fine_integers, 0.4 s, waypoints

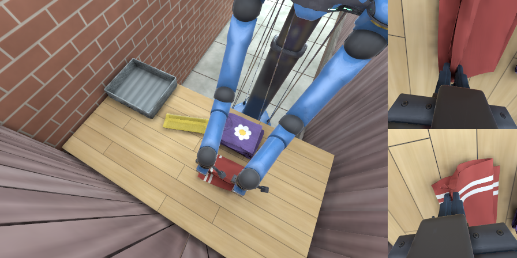R 637 -92 71, -1 -1 -100, -100 0 1, 5. L 636 85 71, -1 0 -100, -100 0 1, 12. Base. Camera 821 -20 977, -35 -23 -91, -50 87 -3
63683,-9191,7101,22215,-22105,-8,481,63635,8497,7112,22163,-22230,-78,1211,0,0,0

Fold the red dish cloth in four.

64670,-9244,5281,22161,-22245,82,0,64693,8508,5328,22208,-22276,17,717,-10,7,3
